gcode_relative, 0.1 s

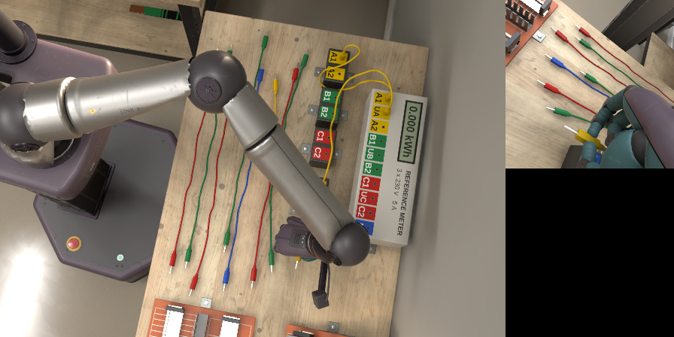R 589 -67 131, 22 1 -97, -97 -3 -22, 0, tips 18 37 105, 19 56 108, 7 45 63, -10 43 55, -22 41 51. Base. Camera 540 -175 1435, -7 19 -98, 96 28 -2

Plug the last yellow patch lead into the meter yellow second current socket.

G91 G1 X9.9 Y25.7 Z9.4 A6.3 B-2.3 C-2.8 S0.0
